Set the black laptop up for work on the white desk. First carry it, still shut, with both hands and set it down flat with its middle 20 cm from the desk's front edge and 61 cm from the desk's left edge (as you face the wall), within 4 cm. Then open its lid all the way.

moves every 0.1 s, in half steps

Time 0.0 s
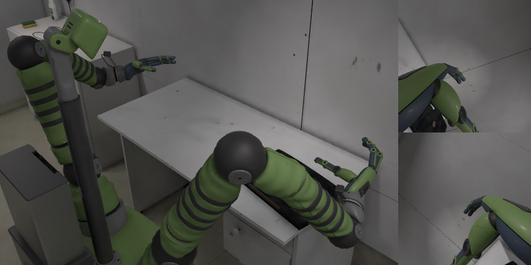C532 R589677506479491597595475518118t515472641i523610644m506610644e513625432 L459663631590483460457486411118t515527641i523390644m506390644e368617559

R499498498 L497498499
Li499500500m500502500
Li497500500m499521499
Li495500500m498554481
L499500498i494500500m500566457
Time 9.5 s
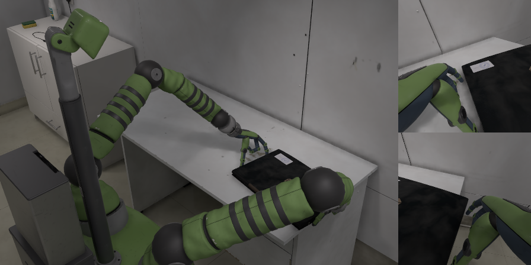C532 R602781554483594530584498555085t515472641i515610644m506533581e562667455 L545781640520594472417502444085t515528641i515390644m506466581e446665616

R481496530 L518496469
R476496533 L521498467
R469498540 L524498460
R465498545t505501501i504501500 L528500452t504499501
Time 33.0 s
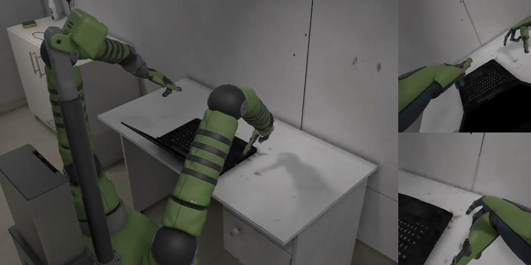C532 R543748622470592525567501574085t516472641i515610644m506533581e511642517 L448707644500600500426500433000t573388591i523421622m505417630e397613548

hold
R499500498 L499498496
L501498494
R499500498
L499498496
hold
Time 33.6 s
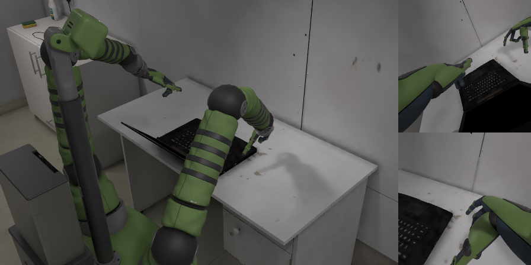C532 R543749622471592525567501574085t516472641i515610644m506533581e511642517 L448707644500600500426500433000t573388591i523421622m505417630e397613547

hold
hold
hold
hold
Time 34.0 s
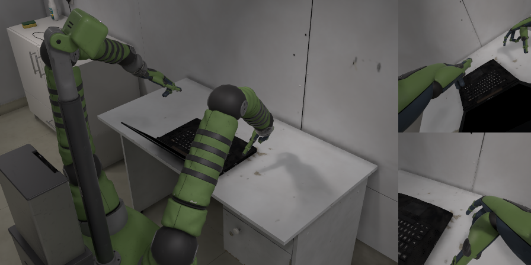C532 R543749622471592525567501574085t516472641i515610644m506533581e511642517 L448707644500600500426500433000t573388591i523421622m505417630e397613547

hold
hold
hold
hold
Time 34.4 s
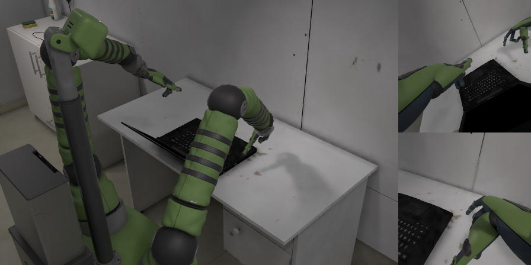C532 R543749622471592525567501574085t516472641i515610644m506533581e511642517 L448707644500600500426500433000t573388591i523421622m505417630e397613547

done
